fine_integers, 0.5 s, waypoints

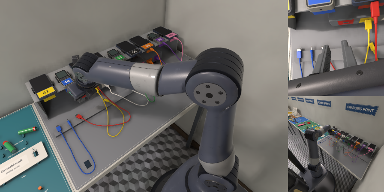R 578 193 112, 52 8 -85, 15 -99 0, 24. Base. Camera 59 309 597, 52 -44 -73, -66 -75 -2
57777,19306,11228,-29732,-2281,-8469,2390,0,0,0

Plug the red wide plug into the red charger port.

56060,23711,5281,-28937,-4871,-8207,2390,23,-1,-3
